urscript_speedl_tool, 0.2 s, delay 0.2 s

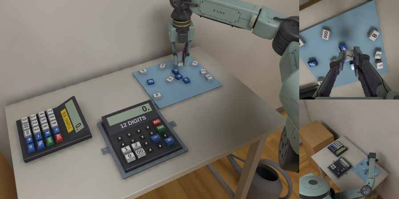R 90 618 910, 0 100 0, 100 0 8, 20. Base. Camera 1510, -3 67 74, 100 4 0

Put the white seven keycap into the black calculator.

speedl(in_tool([-0.171, -0.228, 0.001, -0.01, 0.03, -1.36]), a=5)
rq_move(225)
set_base([0.000, 0.000, 0.00])
